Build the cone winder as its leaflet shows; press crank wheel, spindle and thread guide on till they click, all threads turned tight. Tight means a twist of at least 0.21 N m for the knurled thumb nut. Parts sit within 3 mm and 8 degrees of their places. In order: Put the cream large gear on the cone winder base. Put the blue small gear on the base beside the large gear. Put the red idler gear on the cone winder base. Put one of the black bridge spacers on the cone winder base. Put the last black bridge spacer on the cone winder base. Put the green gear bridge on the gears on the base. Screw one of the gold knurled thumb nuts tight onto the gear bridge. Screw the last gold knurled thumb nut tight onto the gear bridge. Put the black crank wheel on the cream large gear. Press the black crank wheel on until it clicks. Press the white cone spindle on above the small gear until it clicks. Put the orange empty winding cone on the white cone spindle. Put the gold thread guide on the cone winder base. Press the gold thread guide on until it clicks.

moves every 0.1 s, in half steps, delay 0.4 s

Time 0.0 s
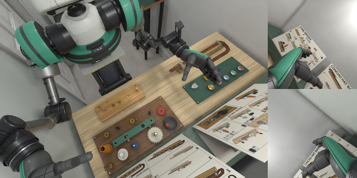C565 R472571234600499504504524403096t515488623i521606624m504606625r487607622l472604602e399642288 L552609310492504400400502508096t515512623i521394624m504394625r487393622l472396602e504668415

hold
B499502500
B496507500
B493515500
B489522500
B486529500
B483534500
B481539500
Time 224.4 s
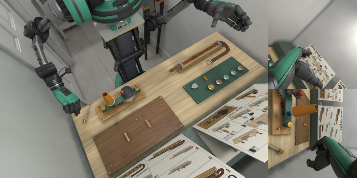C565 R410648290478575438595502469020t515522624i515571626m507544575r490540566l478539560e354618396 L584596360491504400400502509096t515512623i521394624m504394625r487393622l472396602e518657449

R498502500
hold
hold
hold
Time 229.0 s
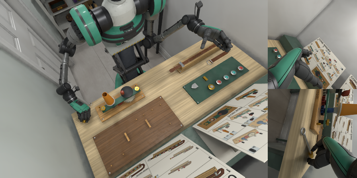C565 R406692289489566426599500486009t515529625i515562626m507544575r490540566l478539560e368664406 L584626360491504400400502509096t515512623i521394624m504394625r487393622l472396602e511688437

Rt502525491i504478490m500500497
Rt502517494i503484494m500500497r500500497l501500497
Rt501509497m500500497r500500497
R500502502500500500500t501512495i500488494m500500497l501500498
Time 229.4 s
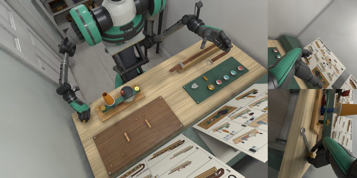C565 R406692289489566426599500486005t515531624i516559626m507544574r490540566l478539559e368664406 L584626360491504400400502509096t515512623i521394624m504394625r487393622l472396602e511688437

Rt501512496i501489495m500500497r500500497l500500498
Rt502509497i502491497
Rt501504499i500498499m499500500r500501500l501500500
R500500500t501493501i499509501m500499503r500501504l500500502
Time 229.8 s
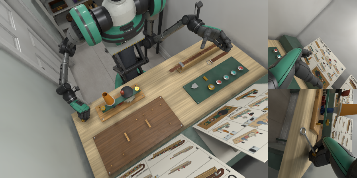C565 R406692289489566426599500486000t515540622i518550623m507544570r490540562l479539556e368664406 L584626360491504400400502509096t515512623i521394624m504394625r487393622l472396602e511688437

Rt500486502i498517502m500500505r500500504l500500505
Rt500485502i498517502m500500505r500499503
Rt500489501i499514501m500499503r500500502l500500503
Rt500493501i499507501m500500502r500500502
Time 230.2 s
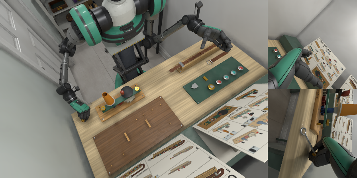C565 R406692289489566425599500485000t515540622i517551623m506544567r490540560l479539554e368664407 L584626360491504400400502509096t515512623i521394624m504394625r487393622l472396602e511688437

Rt500496500i500501500
Ri500498500
Ri500497500
Rt501502500
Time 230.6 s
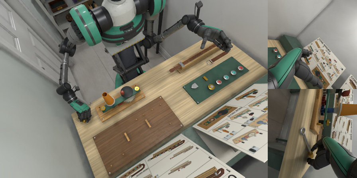C565 R406692289489566425599500486015t515526624i515569625m506543573r490540564l479539559e368664407 L584626360491504400400502509096t515512623i521394624m504394625r487393622l472396602e511688437

Rt501509499i501493499m500500499r500501499l500500499
Rt501511498i501492498m500500497r500500497l501500497
Rt501507499i501495499
R499498504t500501500i500499500m500500497r500500497l501500497
R499496506t500501500i500499500m500500497
